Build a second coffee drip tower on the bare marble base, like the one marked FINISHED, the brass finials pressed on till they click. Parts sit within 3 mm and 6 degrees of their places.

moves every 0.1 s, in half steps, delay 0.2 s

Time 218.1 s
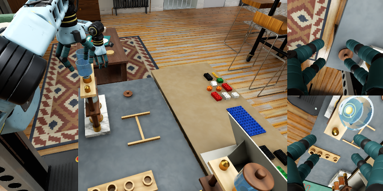C541 R445581380501600501571499570058t519463631i519537631m481537631r481463631e444542302 L437649482499600500549500413033t518525631i519475631m481475631r481524631e363588501

R507548424 L419558411499532498500
R504538456 L425546422499526498500
L436538440500518500500
L460524465498510501500
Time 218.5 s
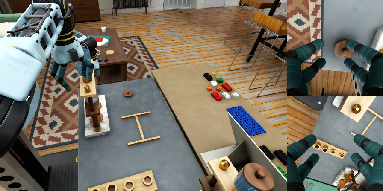C541 R447587363501600501571499570058t519463631i519537631m481537631r481463631e443549287 L425663468500600501531500405033t518525631i519475631m481475631r481524631e357591500

R499502498
hold
hold
hold
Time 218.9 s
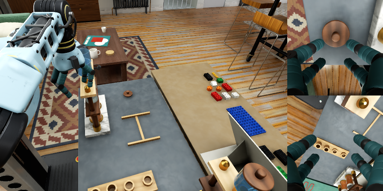C541 R447589362500600500571500570058t519463631i519537631m481537631r481463631e443550287 L419667462500600500525500403033t518525631i519475631m481475631r481524631e356591500

L499510498
L499520498
L499530498
L499530498t500496500i500504500m500504500r500496500
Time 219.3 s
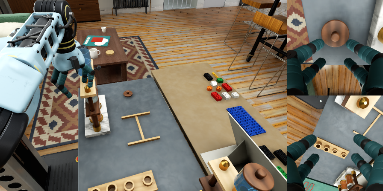C541 R447589362500600500571500570058t519463631i519537631m481537631r481463631e443550287 L419668462500600500525500403033t518525631i519475631m481475631r481524631e356591500

L499528498
L499520498t500496500i500504500m500504500
L499512498t500494499i500509498m500509498r500491498
Lt501500500i500501500m500501500r500500501
